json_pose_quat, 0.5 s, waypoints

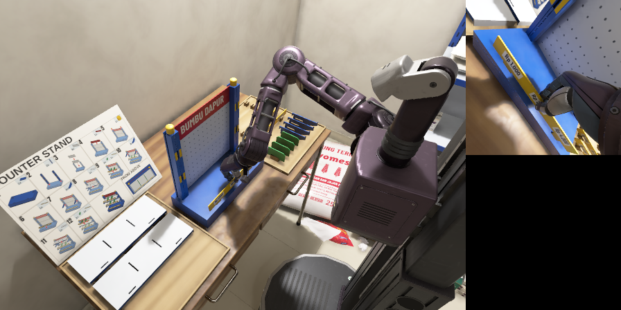R 440 -59 75, -15 -17 -97, 99 1 -15, 0, tips 12 33 105, 17 45 106, 4 43 106, -11 39 102, -23 40 92. Base. Camera 172 545 873, 29 -64 -72, -91 -41 0
{"arm": {"position": [0.440, -0.059, 0.075], "rotation": [0.005, 0.695, 0.710, -0.112], "gripper": 0.000, "thumb": [0.012, 0.033, 0.105], "index": [0.017, 0.045, 0.106], "middle": [0.004, 0.043, 0.106], "ring": [-0.011, 0.039, 0.102], "little": [-0.023, 0.040, 0.092]}, "base": [0.000, 0.000, 0.000]}

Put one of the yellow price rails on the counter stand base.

{"arm": {"position": [0.442, -0.061, 0.073], "rotation": [0.010, 0.685, 0.722, -0.101], "thumb": [0.011, 0.044, 0.101], "index": [0.017, 0.038, 0.103], "middle": [0.003, 0.041, 0.105], "ring": [-0.010, 0.037, 0.101]}}
